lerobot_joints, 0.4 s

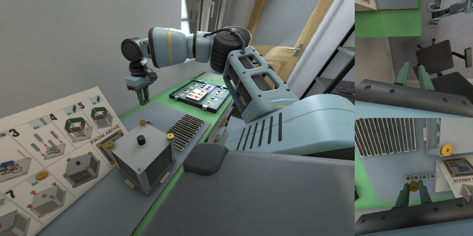R joints -25 132 55 80 114 -86 18, 573 -375 1002, 1 1 -100, -12 99 1, 23. L joints 151 78 -85 122 116 -116 126, 346 381 1083, 0 0 -100, -97 25 0, 26. Torso joints 363. Base. Head -55 38. Camera 178 -71 1277, 45 -65 -62, -82 -57 0
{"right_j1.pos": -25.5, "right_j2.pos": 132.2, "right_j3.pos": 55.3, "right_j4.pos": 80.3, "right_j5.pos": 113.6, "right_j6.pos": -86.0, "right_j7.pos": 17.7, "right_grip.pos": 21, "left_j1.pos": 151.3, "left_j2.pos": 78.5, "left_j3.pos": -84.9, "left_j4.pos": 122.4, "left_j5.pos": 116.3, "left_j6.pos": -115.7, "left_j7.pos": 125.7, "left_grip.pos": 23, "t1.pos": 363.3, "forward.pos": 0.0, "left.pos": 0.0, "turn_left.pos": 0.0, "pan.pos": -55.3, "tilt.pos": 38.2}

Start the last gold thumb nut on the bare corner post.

{"right_j1.pos": -24.3, "right_j2.pos": 129.6, "right_j3.pos": 59.8, "right_j4.pos": 90.4, "right_j5.pos": 112.1, "right_j6.pos": -88.3, "right_j7.pos": -10.0, "right_grip.pos": 0, "left_j1.pos": 151.2, "left_j2.pos": 78.5, "left_j3.pos": -84.9, "left_j4.pos": 122.4, "left_j5.pos": 116.2, "left_j6.pos": -115.7, "left_j7.pos": 125.7, "left_grip.pos": 23, "t1.pos": 363.6, "forward.pos": 0.0, "left.pos": 0.0, "turn_left.pos": 0.0, "pan.pos": -55.3, "tilt.pos": 38.2}
